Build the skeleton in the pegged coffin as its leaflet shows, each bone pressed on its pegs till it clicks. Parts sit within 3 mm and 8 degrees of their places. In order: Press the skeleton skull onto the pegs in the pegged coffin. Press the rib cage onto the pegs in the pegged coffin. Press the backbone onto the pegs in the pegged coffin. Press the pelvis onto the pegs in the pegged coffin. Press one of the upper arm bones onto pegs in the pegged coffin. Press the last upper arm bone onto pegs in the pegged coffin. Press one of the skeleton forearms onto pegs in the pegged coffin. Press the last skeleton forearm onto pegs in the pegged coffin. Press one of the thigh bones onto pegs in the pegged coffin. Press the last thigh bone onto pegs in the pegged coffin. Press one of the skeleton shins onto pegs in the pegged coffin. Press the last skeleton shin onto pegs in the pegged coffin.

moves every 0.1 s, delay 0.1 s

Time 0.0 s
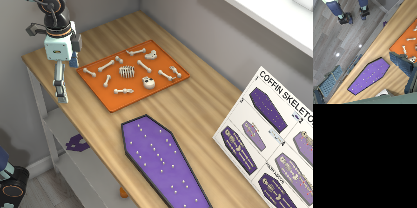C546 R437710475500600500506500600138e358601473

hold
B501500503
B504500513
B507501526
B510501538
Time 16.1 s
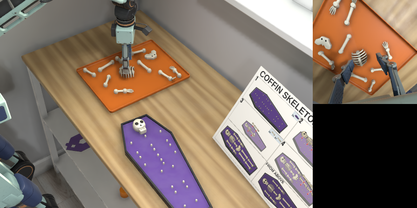C546 R471765567499600500497500400073e434643507

R499511505
R500504501500500500500
R501500499
hold
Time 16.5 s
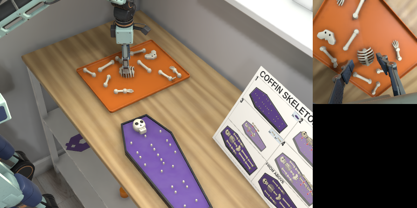C546 R471769571500600500501500400073e435647511

hold
hold
R501502498
R502505496
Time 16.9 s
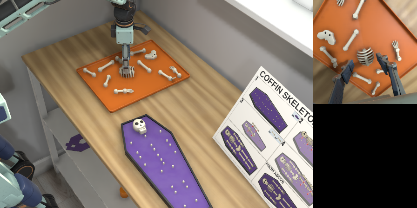C546 R471769571500600500501500400073e435647511

R502513497
R500519499
R499516501
R500508500
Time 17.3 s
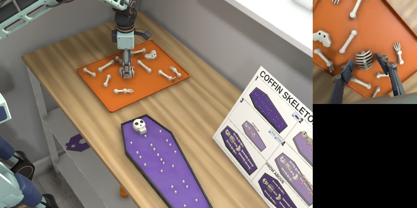C546 R471776570500600500501500400073e437651512

R500503500
R500501500
hold
R500500500500500500472
hold
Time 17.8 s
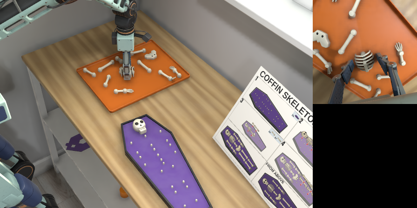C546 R471777570500600500501500400073e437651512

hold
hold
hold
hold
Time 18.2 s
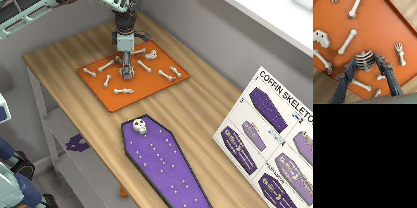C546 R471777570500600500501500400058e437651512

hold
hold
R500490500
R501480498500501500500
R504472486500503500500
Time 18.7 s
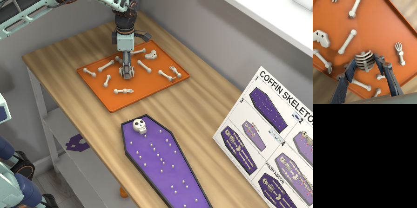C546 R471775570500600500501500400058e437650512

R507471471500506500500
R511479454500513500500
R514489442499520501500
R516496435499524501500
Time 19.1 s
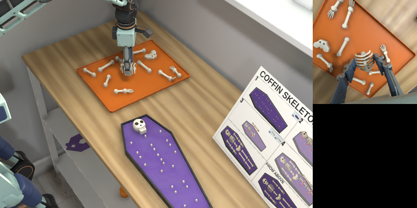C546 R474764558501600501490501400058e434640502

R516499435500525501500
R516500434500525500500
R517500434499525500500
R516500436499524500500
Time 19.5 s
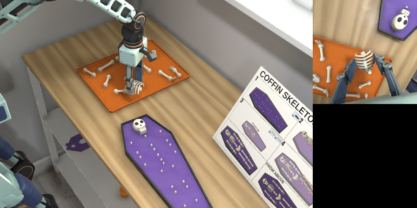C546 R481763530500600501455501411058e432634488

R516501435499524501500
R516501435499524500500
R515501437499523500500
R514503442499520500500
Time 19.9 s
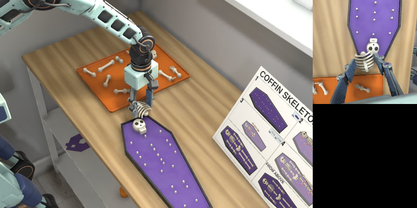C546 R488764502500600500426500433058e431633476

R512508449499515500500
R508514469500508499500
R504517485500504499500
R501512495
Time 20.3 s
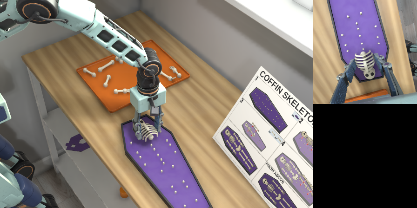C546 R493767481500600500412500452058e432636466

hold
hold
hold
R500502501
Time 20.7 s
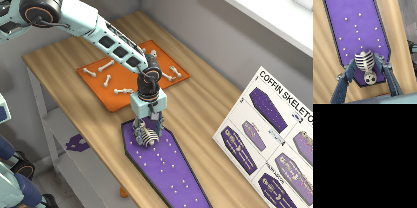C546 R493770479500600500412500453058e433638466

R499503501
R499505500
R500506500
R500507500
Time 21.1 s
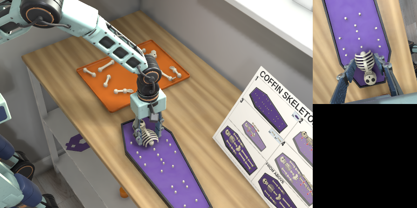C546 R493771480500600500412500453058e433639466

R500507501
R500507501
R499509501
R499511501
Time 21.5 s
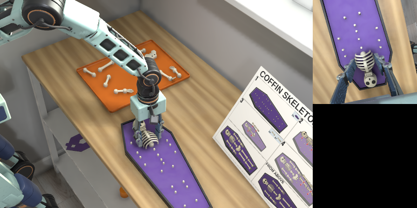C546 R493773479501600500412500453058e434640466

R499513501
R499513501
hold
hold
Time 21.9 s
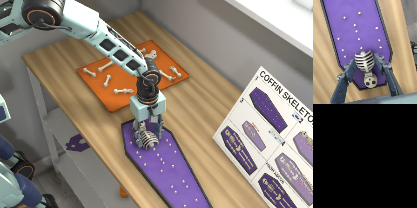C546 R493773479501600499412500453058e434640467

R499506501
R499501501501500501510
R500500501501500501508
R500499500
hold
